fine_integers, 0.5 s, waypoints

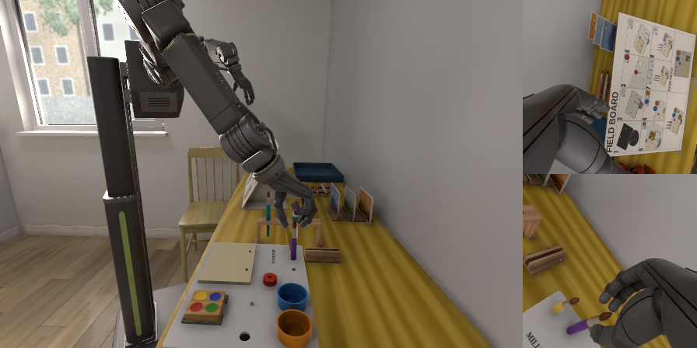R 271 -645 175, 1 -4 -100, 98 -18 2, 23, tips 13 22 104, 20 57 105, 5 57 105, -8 34 55, -18 33 50. L 402 101 440, 6 47 -88, -56 74 36, 81, tips 13 10 103, 18 -89 104, 3 -90 105, -11 -90 102, -24 -88 86. Base. Camera 20 -1077 406, 37 89 -25, 92 -38 0
27071,-64457,17490,23857,19867,-228,2278,1251,2175,10414,2024,5706,10502,481,5721,10507,-837,3399,5544,-1798,3286,5006,40237,10072,43983,-8243,27408,6628,8060,1267,1035,10330,1773,-8904,10425,334,-8953,10525,-1053,-9011,10210,-2364,-8791,8572,0,0,0

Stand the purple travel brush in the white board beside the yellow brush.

26834,-62290,21382,20857,23306,-56,2375,1251,2077,10414,2022,5711,10500,411,5702,10508,-839,3402,5561,-1744,3314,4982,40255,10063,43980,-8241,27412,6637,8060,1267,1035,10330,1773,-8904,10425,334,-8953,10525,-1053,-9011,10210,-2364,-8791,8572,7,-5,0
